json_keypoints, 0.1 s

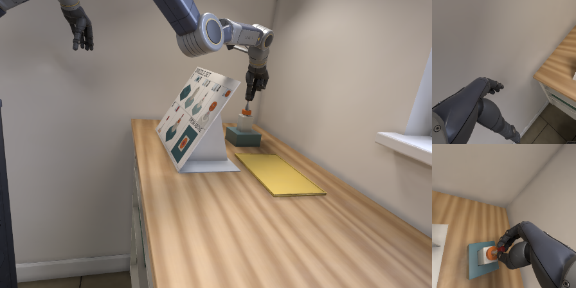R 673 -339 1023, -4 3 -100, 99 16 -4, 5, tips 15 36 124, 24 57 126, 6 55 125, -10 43 56, -22 41 51. L 387 199 1131, 0 0 -100, -91 -42 0, 96, tips 15 12 123, 21 -106 124, 4 -106 125, -13 -107 122, -28 -104 102. Base. Camera -421 -699 1184, 88 38 -30, 43 -90 12
{"right": {"points": [678.0, -342.2, 1142.7, 660.8, -340.8, 1023.3, 685.3, -336.7, 1022.4], "thumb": [15.2, 36.3, 124.1], "index": [24.5, 56.8, 125.5], "middle": [6.4, 55.3, 125.2], "ring": [-10.4, 43.1, 55.6], "little": [-22.0, 41.4, 50.9]}, "left": {"points": [387.2, 199.4, 1251.2, 334.4, 174.4, 1131.4, 439.7, 223.2, 1131.0], "thumb": [15.1, 12.0, 123.1], "index": [21.1, -105.7, 124.2], "middle": [4.0, -106.2, 125.3], "ring": [-12.5, -106.9, 121.5], "little": [-28.1, -104.4, 102.2]}, "base": [0.0, 0.0, 0.000]}

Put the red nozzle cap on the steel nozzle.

{"right": {"points": [678.1, -341.9, 1136.5, 663.4, -340.3, 1017.0, 683.1, -337.0, 1016.3], "thumb": [16.4, 49.3, 119.8], "index": [22.5, 49.0, 122.7], "middle": [5.9, 49.2, 122.5], "ring": [-10.6, 43.4, 55.5], "little": [-21.4, 41.0, 51.3]}, "left": {"points": [387.0, 199.5, 1251.2, 334.2, 174.5, 1131.4, 439.5, 223.3, 1131.1]}, "base": [0.1, 0.1, 0.000]}
